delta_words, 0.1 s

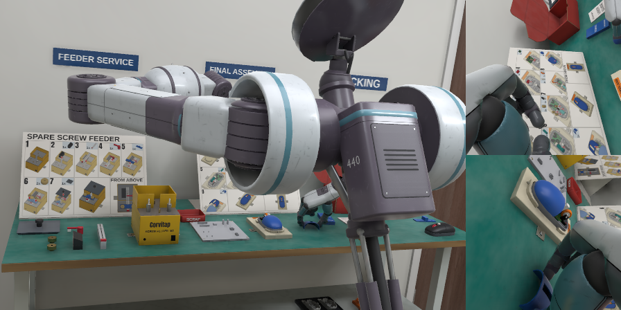R 333 543 1658, -3 91 42, -100 0 -7, 28, tips 21 24 153, 22 90 154, 9 54 89. L -7 287 1649, -26 91 33, -76 2 -65, 3, tips 24 -42 133, 26 -75 135, 9 -54 92. Base. Camera 563, 2 19 98, 100 -9 0

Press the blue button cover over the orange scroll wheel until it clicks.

R up 14 tipaway 0 close 15t501517497i502485497m500500496 L right 0 open 1t500500500i500500500m500500500 B500500500
